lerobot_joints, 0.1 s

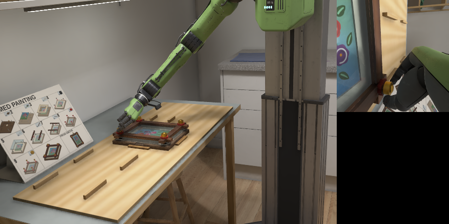R joints -22 48 61 14 -9, 353 -604 81, 41 -64 -65, 85 53 0, 13, tips 15 27 124, 15 67 126, 6 44 75, -10 40 66. Torso joints 887. Base. Camera 1536 530 648, -77 -56 -30, -57 82 -7
{"j1.pos": -21.6, "j2.pos": 47.9, "j3.pos": 61.1, "j4.pos": 13.8, "j5.pos": -9.3, "grip.pos": 14, "thumb_x.pos": 14.7, "thumb_y.pos": 27.0, "thumb_z.pos": 124.4, "index_x.pos": 15.3, "index_y.pos": 66.8, "index_z.pos": 125.9, "middle_x.pos": 6.5, "middle_y.pos": 43.9, "middle_z.pos": 74.5, "ring_x.pos": -10.1, "ring_y.pos": 40.1, "ring_z.pos": 65.6, "t1.pos": 886.7, "forward.pos": 0.0, "left.pos": 0.0, "turn_left.pos": 0.0}

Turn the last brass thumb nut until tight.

{"j1.pos": -21.7, "j2.pos": 47.9, "j3.pos": 61.4, "j4.pos": 13.0, "j5.pos": -8.3, "grip.pos": 8, "thumb_x.pos": 15.2, "thumb_y.pos": 31.4, "thumb_z.pos": 124.4, "index_x.pos": 15.4, "index_y.pos": 62.8, "index_z.pos": 125.7, "middle_x.pos": 6.4, "middle_y.pos": 43.9, "middle_z.pos": 74.7, "ring_x.pos": -10.1, "ring_y.pos": 40.1, "ring_z.pos": 65.7, "t1.pos": 886.7, "forward.pos": 0.0, "left.pos": 0.0, "turn_left.pos": 0.0}
